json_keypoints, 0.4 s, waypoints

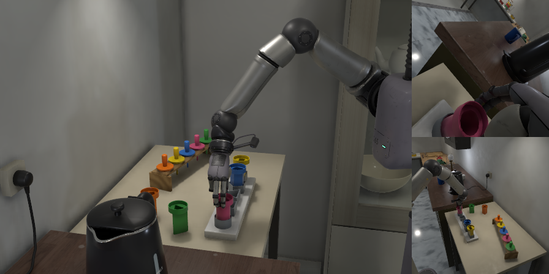R 516 -38 102, -1 1 -100, 33 95 0, 49, tips 13 8 105, 20 70 105, 5 69 105, -8 36 47. Base. Camera 651 1008 658, -8 -94 -34, -100 10 -2
{"arm": {"points": [517.2, -38.7, 221.9, 504.4, -70.8, 101.9, 527.0, -5.1, 102.0], "thumb": [13.1, 7.7, 104.6], "index": [20.3, 70.2, 105.4], "middle": [4.7, 69.4, 105.3], "ring": [-8.1, 35.7, 46.5]}, "base": [0.0, 0.0, 0.000]}

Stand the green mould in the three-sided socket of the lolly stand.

{"arm": {"points": [553.8, -43.2, 244.0, 532.0, -77.4, 123.9, 574.4, -7.6, 124.1], "thumb": [13.0, 2.1, 104.6], "index": [20.2, 76.5, 105.4], "middle": [4.7, 76.7, 105.3], "ring": [-8.1, 33.7, 51.5]}, "base": [-0.1, -0.2, 0.000]}
